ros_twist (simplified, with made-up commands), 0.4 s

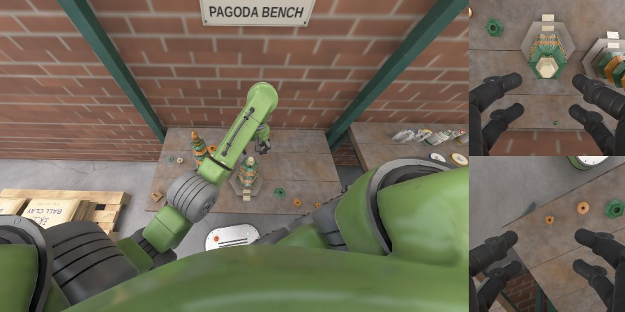R 167 -504 318, 0 0 -100, 58 81 0, 57, tips 18 -37 146, 18 36 147, -18 36 146, -18 -36 147. L 420 -135 406, -1 -1 -100, 18 98 -1, 50, tips 19 33 147, 18 -33 147, -18 -33 147, -18 33 147. Base. Camera 96 -11 951, 48 -7 -87, -15 -99 0

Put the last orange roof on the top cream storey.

right_twist: {linear: {x: -0.004, y: -0.002, z: 0.000}, angular: {x: 0.00, y: 0.00, z: 0.00}}
right_gripper: {position: 0.057}
right_thumb: {thumb_x: 0.000, thumb_y: 0.000, thumb_z: 0.000}
right_index: {index_x: 0.000, index_y: 0.000, index_z: 0.000}
right_middle: {middle_x: 0.000, middle_y: 0.000, middle_z: 0.000}
right_ring: {ring_x: 0.000, ring_y: 0.000, ring_z: 0.000}
left_twist: {linear: {x: -0.005, y: -0.002, z: 0.001}, angular: {x: 0.00, y: 0.00, z: 0.00}}
left_gripper: {position: 0.050}
left_thumb: {thumb_x: 0.000, thumb_y: 0.000, thumb_z: 0.000}
left_index: {index_x: 0.000, index_y: 0.000, index_z: 0.000}
left_middle: {middle_x: 0.000, middle_y: 0.000, middle_z: 0.000}
left_ring: {ring_x: 0.000, ring_y: 0.000, ring_z: 0.000}
cmd_vel: {linear: {x: 0.038, y: 0.025}, angular: {z: -0.025}}
